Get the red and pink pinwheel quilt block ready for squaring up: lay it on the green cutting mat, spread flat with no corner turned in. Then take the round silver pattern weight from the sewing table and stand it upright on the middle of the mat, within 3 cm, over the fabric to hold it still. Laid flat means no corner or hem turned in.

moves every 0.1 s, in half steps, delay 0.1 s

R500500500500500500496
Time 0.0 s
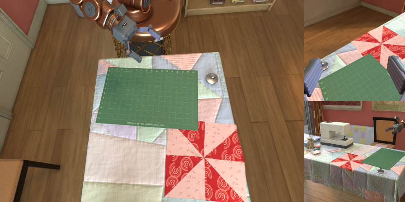C566 R487620350579530446443505418096e415563424

R507506491502502504500
R518516478505504509490
R534528461509506513500
R545536448512508517500
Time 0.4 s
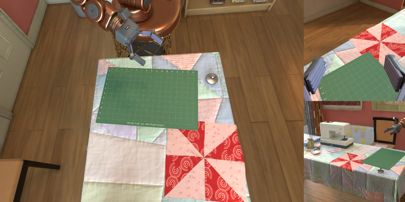C566 R490622346577534446441505419086e417563422

R552544441516508524492e575478427
R554546437516512526500e594474423
R556548435514514523487
R559552431514516521500
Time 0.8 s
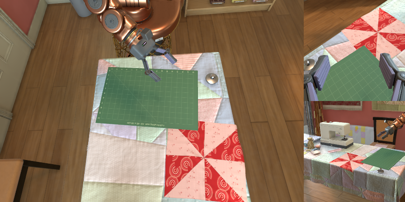C566 R501631333567551447436504423076e432559406

R559550425512520519488
R559544429506524517500
R552540435503526512488
R545538444501524508500e507576450
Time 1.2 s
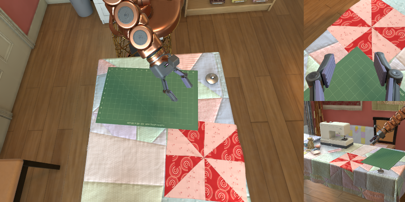C566 R514642318554563444427502432060e451560390

R539534449499524506500e508578459
R535530449498526504500e525568464
R541534450498526502492e545560466
R548538440494532499500e570562464
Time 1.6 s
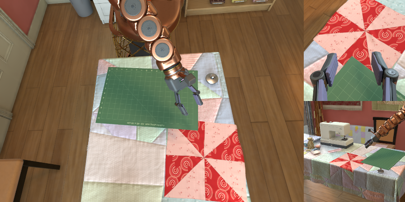C566 R522650307542566437417500444053e457573380

R553542433492538499488e598558465
R557546431490540499500e624550468
R555544431488540499488
R554544435490538497500
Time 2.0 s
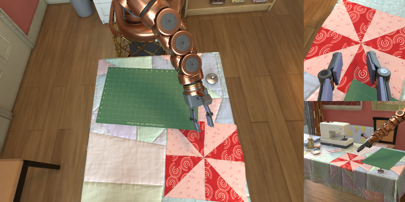C566 R533659293525563427406499467037e477583372

R548546440490534497493e636548485
R537548447490528499500e621554491
R532552457492522499500
R519554466494514499500
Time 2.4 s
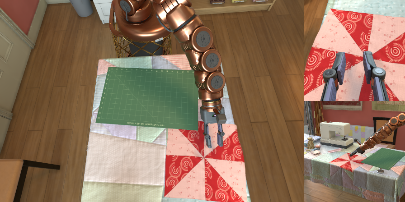C566 R543669281510559420401500488028e504593368

R511560471496506500500
R504552480
R503536488
R500520496498500500500
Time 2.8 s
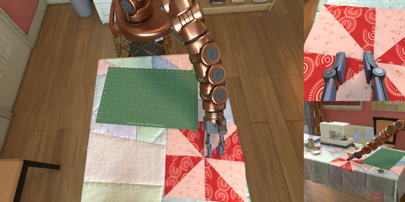C566 R545681275506558419400500492028e516605366

R502506498
hold
hold
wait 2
R498502500
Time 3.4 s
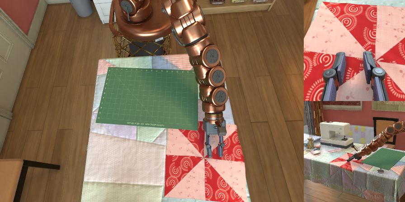C566 R545682275506557418400500492028e517608366

R500506500
R500508500
R500510500
R498510500
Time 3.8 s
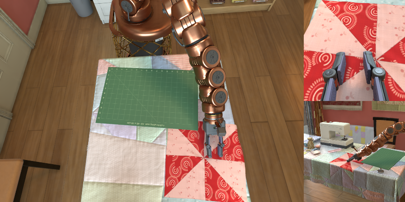C566 R545684275506557418400500492028e518609367

R500510500
R500510500
R500512500
R500500500
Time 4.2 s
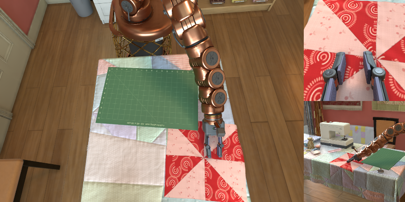C566 R545685275506557418400500492028e518611367

hold
hold
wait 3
R500504500
R500506498
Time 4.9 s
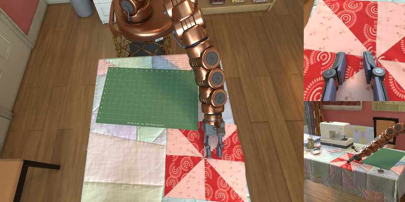C566 R545685275506557418400500492028e518611367

R507506493
R515506485
R526506476
R535506469500500500500
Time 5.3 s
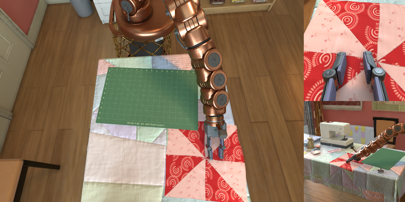C566 R547685273506557418400500493028e520611366

R546506462
R550506459e546530478
R550506459e540538482
R554506459e532538479
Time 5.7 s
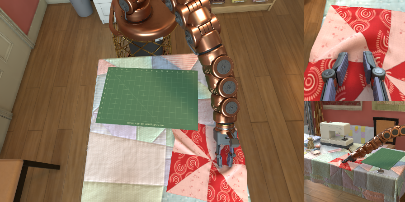C566 R556685265505558418400499494027e529614361

R542506464e522536476
R537506471
R522506484
hold
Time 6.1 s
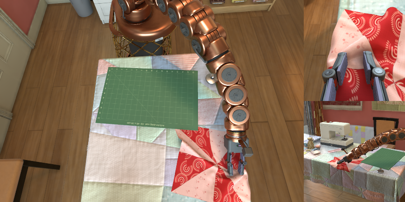C566 R563685259505558418400499493028e535620357

R502508498
hold
R502506498
hold
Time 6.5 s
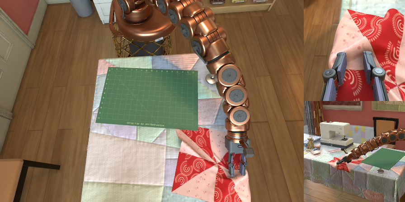C566 R564685258506557418400500493028e535621357

hold
hold
hold
hold
R493488505
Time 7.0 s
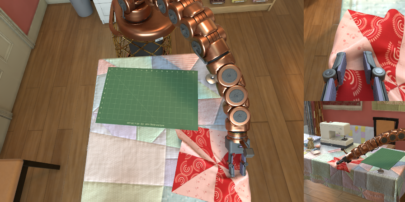C566 R564685258506557418400500493028e535621357

R483472512
R464466525
R446474537
R441490549
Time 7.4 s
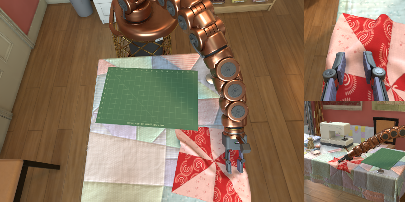C566 R559680262506556418400500493028e532614359

R443504551e450468521
R451516546e455480512
R473528528e478502504
R491536509e498520500
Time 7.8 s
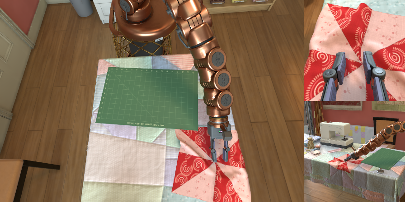C566 R548681271507556418400501492028e522607363

R498534502e508526499
R500520498
R511516491
R522516478
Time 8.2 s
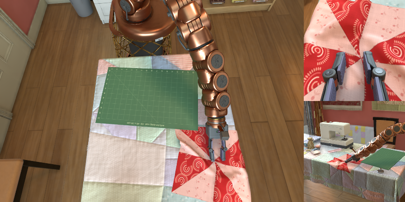C566 R548685271506556418400500493028e522611364

R538514463
R548514456
R553516455
R555516455
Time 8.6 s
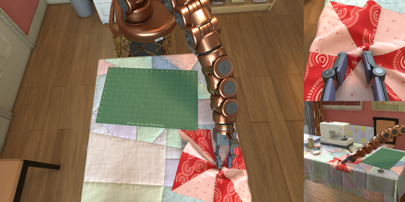C566 R555685264504557418400499494028e529613360

R546516464
R535516473
R519516486
hold
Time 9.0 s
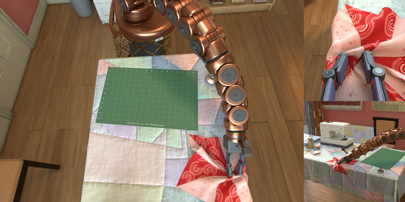C566 R562685258504557418400499494028e534620356

hold
hold
hold
hold
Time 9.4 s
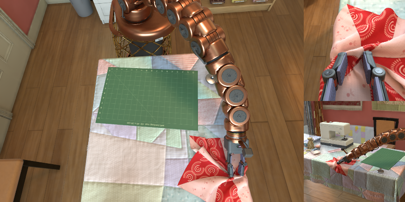C566 R563685258505556418400499493028e534621356

hold
hold
hold
R500494500
R496470504502500498500
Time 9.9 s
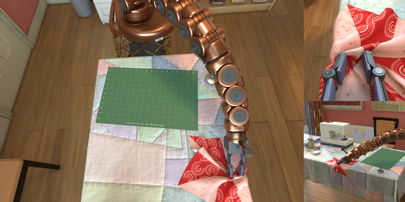C566 R563685258505556418400499493028e534621356

R480444516502510498500
R463436531502520498500
R452454542502530498500
R439482548504536500500
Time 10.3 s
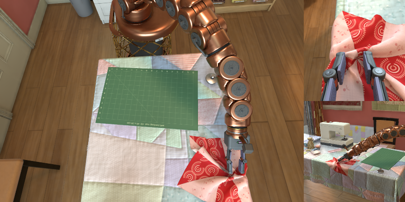C566 R559676261501557418400501500028e533610359

R437492550504540500500
R435494552504542500500
R437498552504542500500
R435496552504544500500
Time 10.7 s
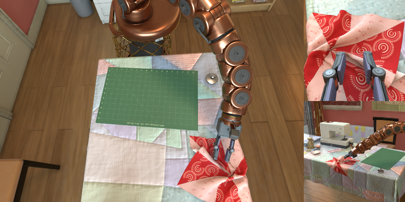C566 R547674272480559422403502525028e534603365

R437496552504544502500
R439502550504542502500
R450516543504534502500
R463532533502526500500
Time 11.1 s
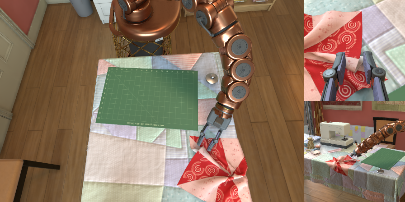C566 R534673282459560432415501552028e536600368

R478538520502516500500
R491534507
R498520502
hold
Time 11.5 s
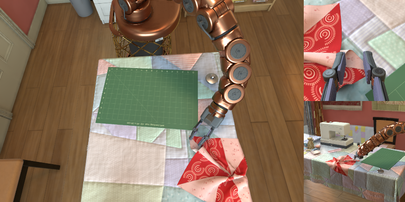C566 R528680287451561438421501562028e537604368

hold
R498502500
hold
R500504498
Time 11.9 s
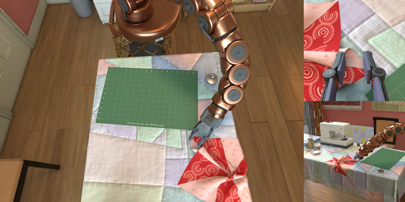C566 R528681287451561438422500562028e538605368

R502506496
R504508496
R504508498
R502510498
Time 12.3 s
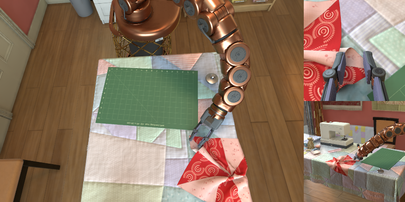C566 R529683286451561438422500562028e538606367

R500510498
R500510500
R500510500
R500512500
